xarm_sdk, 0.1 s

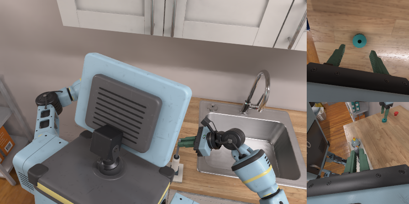R 365 -126 255, -11 84 -52, 99 14 1, 9. L 539 330 63, 1 0 -100, 16 -99 0, 64. Base. Camera -195 -261 1040, 64 31 -70, 45 -89 2
right.set_servo_cartesian([365.1, -125.6, 254.8, 179.0, -58.4, 98.9])
right.set_gripper_position(69)
left.set_servo_cartesian([538.6, 330.1, 62.7, -180.0, -0.4, 9.1])
left.set_gripper_position(493)
base.move(0.0, 0.0, 0.0)

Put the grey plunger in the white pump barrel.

right.set_servo_cartesian([365.1, -125.6, 244.9, 178.9, -58.3, 99.1])
right.set_gripper_position(0)
left.set_servo_cartesian([538.5, 330.2, 62.6, -180.0, -0.4, 9.1])
base.move(0.1, 0.1, 0.0)
